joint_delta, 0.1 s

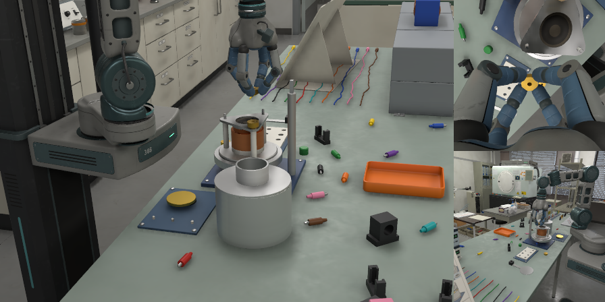R joints 37 -80 -7 117 1 70 -134, 403 94 180, 1 0 -100, -100 7 -1, 19, tips 0 -19 156, 19 0 156, 0 19 156, -19 0 156. Torso joints 578. Base. Camera 904 -1099 567, -40 83 -39, 91 42 -4

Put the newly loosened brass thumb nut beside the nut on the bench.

R456464485543494475811485t500511495i483498491m500483491r517498491 B500500500
